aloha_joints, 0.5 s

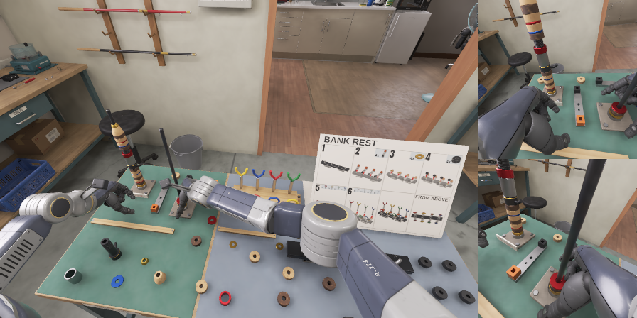R joints -23 67 -86 37 49 -32 73, 551 278 39, -11 46 -88, 97 22 0, 67, tips 16 -9 124, 15 103 124, 6 44 73, -10 40 64, -22 40 55. L joints 96 59 -92 92 68 -45 27, 488 411 86, 20 -43 -88, -91 -42 0, 27, tips 15 -18 125, 15 -76 125, 6 -43 74, -10 -40 66, -21 -39 60. Torso joints 594. Base. Head 8 42. Camera 117 15 660, 74 10 -67, 13 -99 0
[1.668, 1.023, -1.604, 1.607, 1.192, -0.783, 0.480, 0.28, 0.015, -0.018, 0.125, 0.015, -0.076, 0.125, 0.006, -0.043, 0.074, -0.010, -0.040, 0.066, -0.021, -0.039, 0.060, -0.397, 1.164, -1.493, 0.651, 0.862, -0.563, 1.272, 0.70, 0.016, -0.009, 0.124, 0.015, 0.103, 0.124, 0.006, 0.044, 0.073, -0.010, 0.040, 0.064, -0.022, 0.040, 0.055, 0.594, 0.000, 0.000, 0.000, 0.134, 0.732]

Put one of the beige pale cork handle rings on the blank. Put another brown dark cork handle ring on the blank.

[1.646, 1.035, -1.592, 1.635, 1.144, -0.802, 0.553, 0.35, 0.015, -0.013, 0.125, 0.015, -0.082, 0.125, 0.006, -0.044, 0.074, -0.010, -0.040, 0.065, -0.021, -0.039, 0.060, -0.343, 1.160, -1.499, 0.717, 0.839, -0.581, 1.284, 0.60, 0.015, -0.001, 0.124, 0.015, 0.091, 0.125, 0.006, 0.043, 0.075, -0.010, 0.040, 0.065, -0.021, 0.039, 0.060, 0.594, 0.000, 0.000, 0.000, 0.134, 0.732]
